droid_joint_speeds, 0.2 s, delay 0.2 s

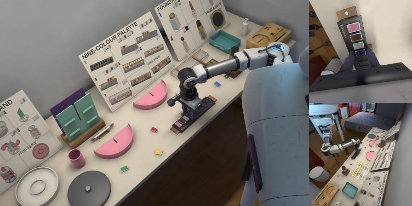R joints 5 88 -92 115 -92 89 -25, 511 354 802, 0 0 -100, 70 71 0, 39. Torso joints 561. Base. Camera -369 347 1909, 65 11 -75, 4 -99 -11

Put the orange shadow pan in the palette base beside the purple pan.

[0.02, 0.06, 0.09, 0.00, 0.10, 0.06, 0.02, 0.60, 0.000, 0.000, 0.000, 0.00]
